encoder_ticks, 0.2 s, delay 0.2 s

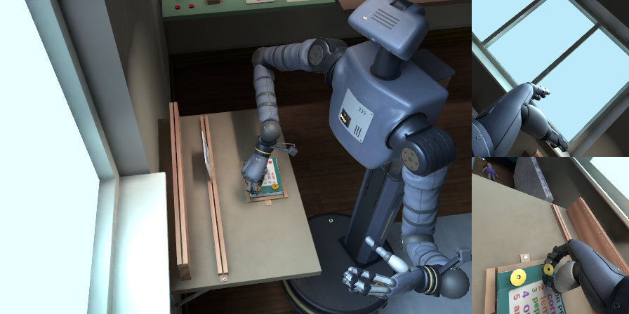R joints 23 59 -72 128 11 -51 50, 367 -156 44, 0 0 -100, 85 52 0, 18, tips 14 31 124, 24 64 125, 6 63 125, -10 41 58, -21 40 53. L joints -3 12 61 128 104 -70 36, 392 380 444, 48 -87 13, -83 -50 -26, 96, tips 15 12 123, 21 -106 124, 4 -106 125, -13 -107 122, -28 -104 102. Torso joints 785. Camera 826 687 1313, -27 -60 -75, -90 43 -2
2315,2723,1232,3508,2171,1470,2616,18,14,31,124,24,64,125,6,63,125,-10,41,58,-21,40,53,2017,2190,2748,3499,3231,1253,2461,96,15,12,123,21,-106,124,4,-106,125,-13,-107,122,-28,-104,102,785

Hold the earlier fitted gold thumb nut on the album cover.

2226,2625,1288,3531,2015,1218,2861,1,19,60,111,21,50,120,5,50,118,-10,41,57,-21,41,51,2017,2190,2748,3498,3231,1253,2460,96,15,12,123,21,-106,124,4,-106,125,-13,-107,122,-28,-104,102,785
